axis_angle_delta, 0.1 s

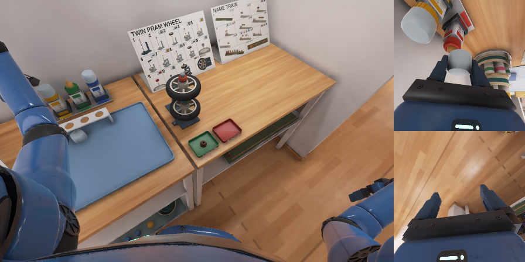R 367 -642 710, 0 0 -100, 0 100 0, 94. L 515 768 973, 4 49 -87, -100 8 1, 53. Base. Head 7 55. Camera 102 9 1447, 57 7 -82, 12 -99 0

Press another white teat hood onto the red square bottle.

right position: 0.0 0.0 0.0
left position: 2.0 2.2 -0.2; rotation: 0.68 -0.73 -0.11 0.7; gripper: 4.3
base: 0.0 0.0 0.0
